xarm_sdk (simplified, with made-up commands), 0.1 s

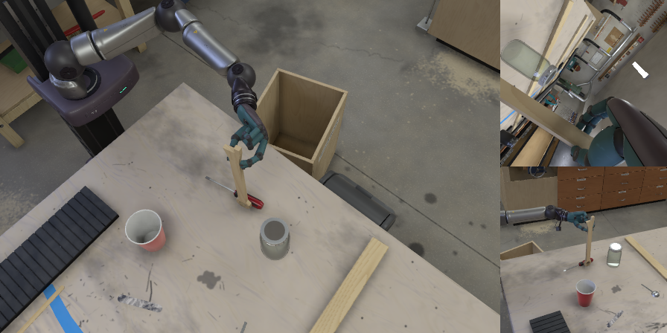R 713 77 1129, 20 -98 -5, 98 20 0, 22, tips 16 28 124, 24 64 125, 7 64 125, -10 43 56, -22 41 51. Camera 1125 -247 2033, -36 32 -88, 74 68 -6
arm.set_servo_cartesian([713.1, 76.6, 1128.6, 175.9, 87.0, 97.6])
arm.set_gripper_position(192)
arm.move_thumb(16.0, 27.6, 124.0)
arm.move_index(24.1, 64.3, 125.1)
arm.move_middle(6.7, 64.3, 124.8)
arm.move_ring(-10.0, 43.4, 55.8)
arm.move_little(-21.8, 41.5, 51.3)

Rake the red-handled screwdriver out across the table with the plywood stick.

arm.set_servo_cartesian([705.1, 114.8, 1128.7, 176.3, 86.9, 97.9])
arm.set_gripper_position(60)
arm.move_thumb(18.1, 56.2, 113.0)
arm.move_index(21.2, 49.8, 120.2)
arm.move_middle(5.4, 49.9, 119.2)
arm.move_ring(-10.1, 43.6, 55.5)
arm.move_little(-21.2, 40.6, 52.1)
